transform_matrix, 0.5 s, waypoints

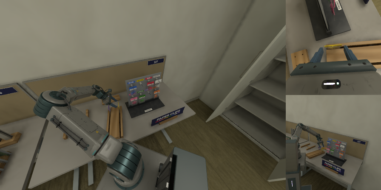R 402 -398 125, -49 -30 -82, -52 85 0, 69. Base. Head -69 43. Camera -47 72 787, 26 -69 -68, -94 -35 0
matrix: -0.698 -0.524 -0.487 0.402 -0.428 0.851 -0.303 -0.398 0.574 -0.003 -0.819 0.125; gripper: 0.069
base: 0.000 0.000 0.000
head: -1.210 0.747

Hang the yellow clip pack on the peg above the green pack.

matrix: -0.699 -0.532 -0.478 0.387 -0.436 0.847 -0.305 -0.409 0.567 -0.005 -0.824 0.095
head: -1.207 0.747
